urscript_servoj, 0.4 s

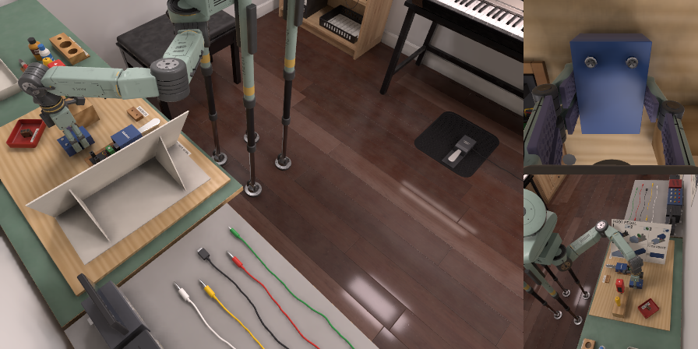R joints -51 104 89 100 76 89 132, 736 -3 44, 0 0 -100, -2 -100 0, 57. Torso joints 564. Base. Camera 829 976 941, -39 -42 -82, -72 69 -1
servoj([-0.8828, 1.8121, 1.5485, 1.7421, 1.3270, 1.5523, 2.2985])
rq_move(133)
set_torso([0.564])
set_base([0.000, 0.000, 0.0000])

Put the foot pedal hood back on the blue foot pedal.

servoj([-0.8799, 1.8691, 1.4799, 1.6982, 1.2608, 1.6210, 2.3182])
rq_move(154)
